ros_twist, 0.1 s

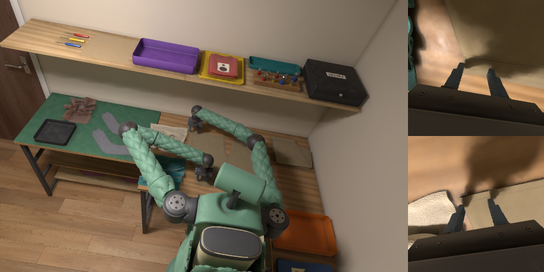R 906 219 31, 0 0 -100, -1 -100 0, 50. L 470 113 33, 0 0 -100, -1 -100 0, 50. Base. Camera -547 230 1547, 68 -4 -73, 9 -99 15

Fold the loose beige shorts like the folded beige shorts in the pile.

right_twist: {linear: {x: -0.001, y: -0.001, z: -0.018}, angular: {x: 0.00, y: 0.00, z: 0.00}}
right_gripper: {position: 0.050}
left_twist: {linear: {x: 0.000, y: 0.004, z: -0.024}, angular: {x: 0.00, y: 0.00, z: 0.00}}
left_gripper: {position: 0.050}
cmd_vel: {linear: {x: 0.000, y: 0.000}, angular: {z: 0.00}}
